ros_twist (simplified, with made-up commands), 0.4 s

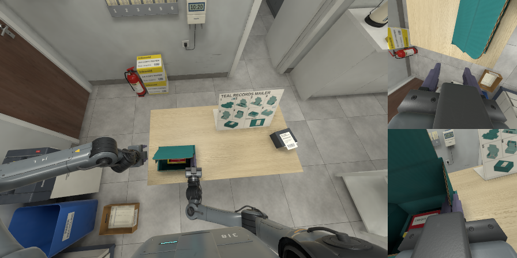R 342 -14 919, 97 -8 -23, -9 -100 -3, 6. L 369 247 1058, 32 -2 -95, -95 1 -32, 56. Base. Camera 215 -5 1745, 36 -3 -93, -9 -100 0

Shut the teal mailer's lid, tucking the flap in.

right_twist: {linear: {x: 0.000, y: 0.000, z: 0.000}, angular: {x: 0.00, y: 0.00, z: 0.00}}
right_gripper: {position: 0.000}
left_twist: {linear: {x: 0.001, y: -0.225, z: 0.029}, angular: {x: 0.03, y: 0.00, z: -0.06}}
left_gripper: {position: 0.056}
cmd_vel: {linear: {x: 0.000, y: 0.000}, angular: {z: 0.000}}
